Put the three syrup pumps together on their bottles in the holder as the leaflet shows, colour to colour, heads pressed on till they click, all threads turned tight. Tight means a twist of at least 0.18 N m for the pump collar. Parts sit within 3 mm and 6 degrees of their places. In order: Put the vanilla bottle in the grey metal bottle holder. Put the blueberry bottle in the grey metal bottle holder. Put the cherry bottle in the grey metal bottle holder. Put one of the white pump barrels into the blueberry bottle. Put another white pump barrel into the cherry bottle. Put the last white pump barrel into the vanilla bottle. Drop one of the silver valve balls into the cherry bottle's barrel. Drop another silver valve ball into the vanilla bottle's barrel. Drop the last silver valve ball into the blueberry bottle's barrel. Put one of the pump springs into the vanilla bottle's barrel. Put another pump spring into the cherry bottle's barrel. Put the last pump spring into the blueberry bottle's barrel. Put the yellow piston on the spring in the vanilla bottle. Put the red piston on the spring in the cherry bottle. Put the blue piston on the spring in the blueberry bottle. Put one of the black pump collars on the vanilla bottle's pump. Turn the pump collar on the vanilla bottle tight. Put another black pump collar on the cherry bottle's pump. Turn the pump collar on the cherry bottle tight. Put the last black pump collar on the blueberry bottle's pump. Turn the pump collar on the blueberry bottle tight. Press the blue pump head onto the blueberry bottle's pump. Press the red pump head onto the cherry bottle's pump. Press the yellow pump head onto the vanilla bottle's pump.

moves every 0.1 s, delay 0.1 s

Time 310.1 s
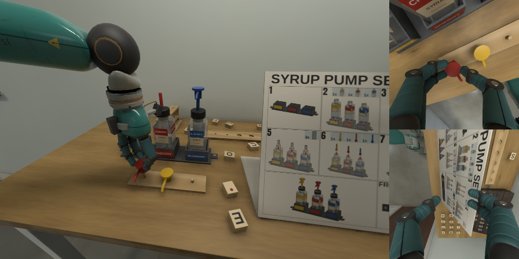C529 R597498299500600500506500600052t500465645i512534647m488534646e632456235 L469558312497600502581504442022t500520644i512481646m488480646e402488286 E507529

L504455512
L506454517t500472486i500523490m500524490
L507455520
L508456521t500471485i500524490m500525490
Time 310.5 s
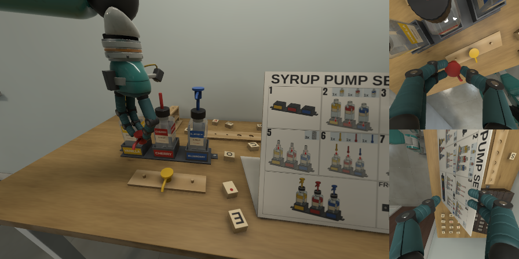C529 R597498299500600500506500600052t500465645i512534647m488534646e632456235 L471539318497600502581504442022t500519644i512481646m488480646e403479288 E507529

L508456522i500525489m500525489
L509456523500501500500t500470484m500526489
L509458525
L511465529t500469483i500526488
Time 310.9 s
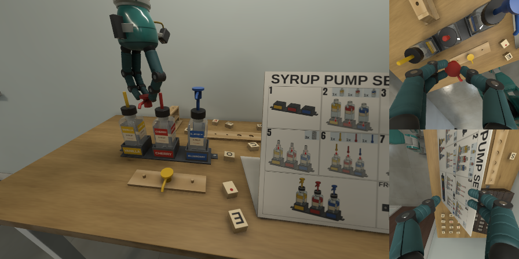C529 R597498299500600500506500600052t500465645i512534647m488534646e632456235 L475519328497600502581503442022t500519644i512481646m488481646e410470292 E507529

L512475530t500468483m500527488
L509493523i500527488
L505508514
L502510506
